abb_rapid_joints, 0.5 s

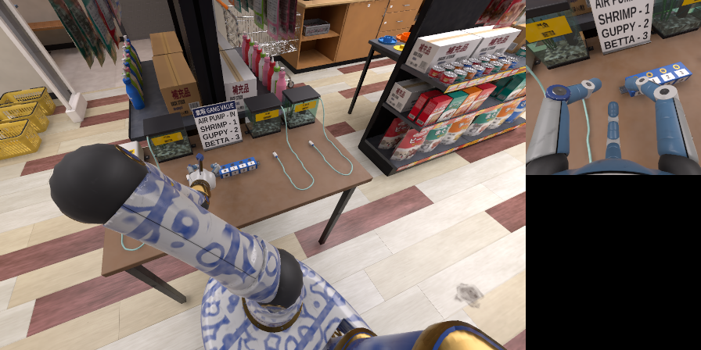R joints -41 36 -41 141 34 -41 141, 527 -117 912, 72 -52 -46, -69 -50 -52, 40, tips 0 -28 146, 24 14 146, -24 14 146. Torso joints 497. Camera -4 98 1517, 46 -45 -77, -70 -72 0
MoveAbsJ [-41.0,35.9,-41.4,141.3,34.0,-40.9,140.6], vmax, fine, tool0;
g_MoveTo 40.3;
Set_thumb [0.0,-28.2,146.3];
Set_index [24.4,13.9,146.4];
Set_middle [-24.4,13.9,146.4];
Set_torso [497.4];

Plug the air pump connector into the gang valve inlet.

MoveAbsJ [-18.1,34.1,-12.9,141.3,30.0,-64.1,147.4], vmax, fine, tool0;
g_MoveTo 40.6;
Set_thumb [0.0,-28.1,146.3];
Set_index [24.7,14.0,146.5];
Set_middle [-24.7,14.0,146.5];
Set_torso [498.9];
